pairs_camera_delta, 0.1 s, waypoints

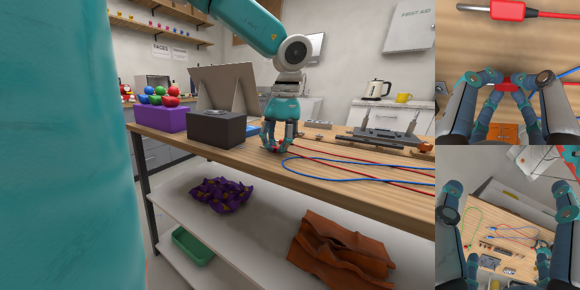R 278 -221 -127, 0 94 34, -53 -29 80, 126, tips 0 -73 123, 72 0 123, 0 72 123, -72 0 123. L 156 6 430, -2 94 35, 99 -4 16, 17, tips 0 15 121, 16 0 122, 0 -16 122, -16 0 122. Base. Head 58 20. Camera 170, 0 -94 -34

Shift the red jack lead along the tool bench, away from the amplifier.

R: position x=+0 y=-1 z=+1 | L: position x=+10 y=-24 z=-19 rotation rx=+0.0 ry=+0.0 rz=-0.1 grip=-15 thumb thumb_x=+0 thumb_y=-29 thumb_z=-22 index index_x=-40 index_y=+0 index_z=-38 middle middle_x=+0 middle_y=+40 middle_z=-38 ring ring_x=+40 ring_y=+0 ring_z=-38 | base forward=+0 left=+0 turn_left=-0.1 | head pan=-0.7 tilt=-0.1
